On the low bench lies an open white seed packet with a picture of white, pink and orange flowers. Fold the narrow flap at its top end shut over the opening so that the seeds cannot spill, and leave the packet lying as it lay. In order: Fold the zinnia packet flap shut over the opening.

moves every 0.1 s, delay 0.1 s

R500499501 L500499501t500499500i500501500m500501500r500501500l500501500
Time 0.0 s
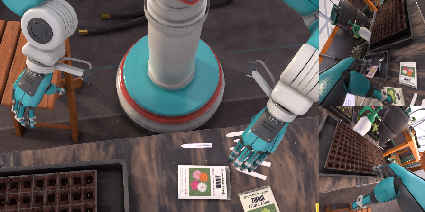C568 R451634304500600500439500421063t510492581i514569582m503570583r492570580l481569568e437570357 L535636289501600500561500579063t510508581i514431582m503430583r492430580l481431568e573619345

L500503501500496500500t500491501i500509501m500507500r500507500l500506503
L501510500500490499500t500482503i500510502r500508500
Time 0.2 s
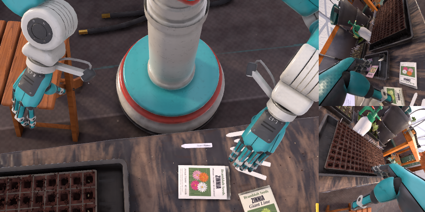C568 R451634304500600500439500421063t510492581i514569582m503570583r492570580l481569568e438570357 L535636289500600500560500580062t510505582i514434583m503432583r492432580l481433569e573619346

L502519499500485498500t500495500i500504500r500505500l500502501
L502526499501482497500t500499499i500502499m500505500r500505500l500504502
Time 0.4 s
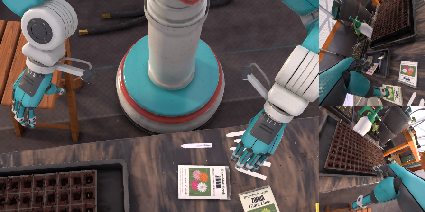C568 R451634304500600500439500421063t510492581i514569582m503570583r492570580l481569568e438570357 L536640289502600500551499586047t510495584i514439584m503437583r492437580l481437570e572620347

L502530498501480497500i500501499
L503530498501480497500t500496500i500502500m500502500
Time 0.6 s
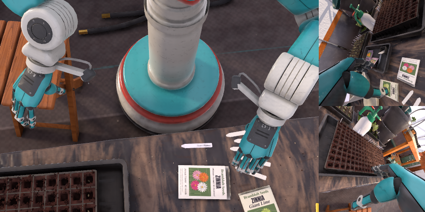C568 R451634304500600500439500421063t510492581i514569582m503570583r492570580l481569568e438570357 L536647288504600502538497593048t510498582i514440583m503440583r492440580l481439571e571623348

L503530498501480497500t502472495i500515499m500509499
L502530498501480497500t500501500i500501500m500501500
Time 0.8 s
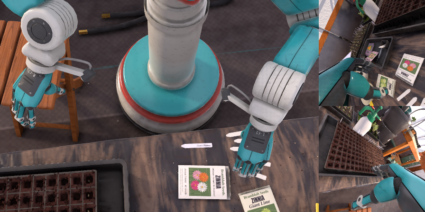C568 R451634304500600500439500421063t510492581i514569582m503570583r492570580l481569568e438570357 L537654288506600503523495597036t510490582i514445583m503442583r492441580l481440572e568626349

L502530498500481497500t500508500
L503530498500481497500
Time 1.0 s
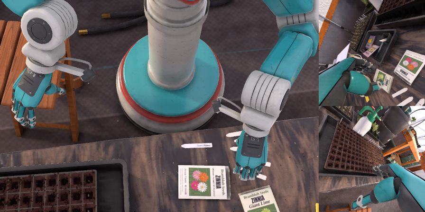C568 R451634304500600500439500421063t510492581i514569582m503570583r492570580l481569568e438570357 L537660287507600505509495599038t510491582i514444583m503443583r492441580l481440572e564630350

L503530498501480497500i500497500
L502530498501480498500
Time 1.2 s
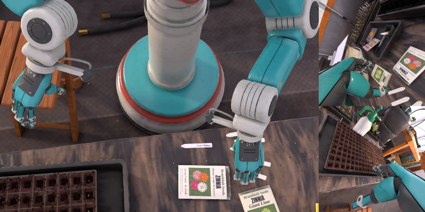C568 R451634304500600500439500421063t510492581i514569582m503570583r492570580l481569568e438570357 L538667287509599507494494600045t510497582i514442583m503441583r492441580l481440572e560633350

L502531498501481498500
L503531498501481497500
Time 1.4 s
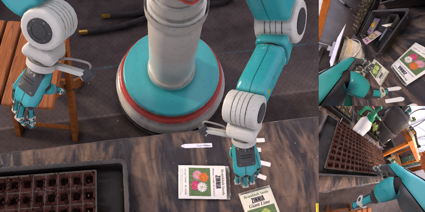C568 R451634304500600500439500421063t510492581i514569582m503570583r492570580l481569568e438570357 L538672286509599508483493598046t510497582i514441583m503441583r492441580l481440572e557635350

L503530498501480497500
L502530499500480497500
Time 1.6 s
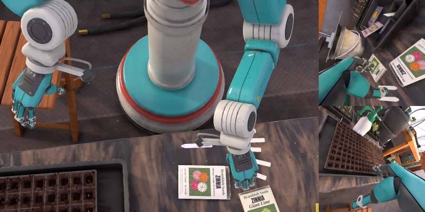C568 R451634304500600500439500421063t510492581i514569582m503570583r492570580l481569568e438570357 L539679286510599510469493595046t510497582i514441583m503441583r492441580l481440572e552637349

L501529500500481497500
L500526500501481497500
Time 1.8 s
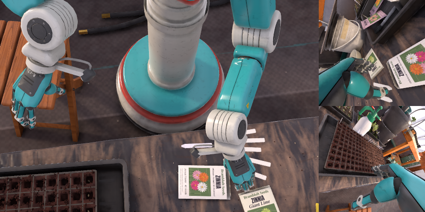C568 R451634304500600500439500421063t510492581i514569582m503570583r492570580l481569568e438570357 L539685285510599512455494589046t510497582i514441583m503441583r492441580l481440572e547639348

L500521500501483498500
L500515500500486498500
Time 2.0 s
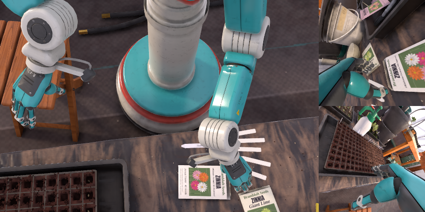C568 R451634304500600500439500421063t510492581i514569582m503570583r492570580l481569568e438570357 L539691285510598514444494582046t510497582i514441583m503441583r492441580l481440572e542641346

L500509500500490499500e494499489
L500503501
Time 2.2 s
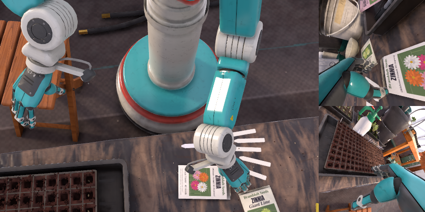C568 R451634304500600500439500421063t510492581i514569582m503570583r492570580l481569568e438570357 L539694285510598516435494576046t510497582i514441583m503441583r492441580l481440572e538641343

hold
R500500502
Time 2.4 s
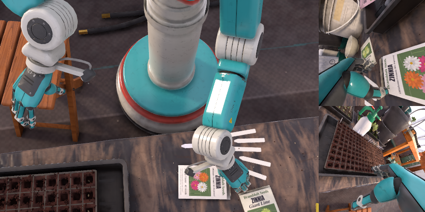C568 R451634304500600500439500421063t510492581i514569582m503570583r492570580l481569568e438570357 L539694285510598516434494575046t510497582i514441583m503441583r492441580l481440572e539641343

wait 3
L501498501
hold
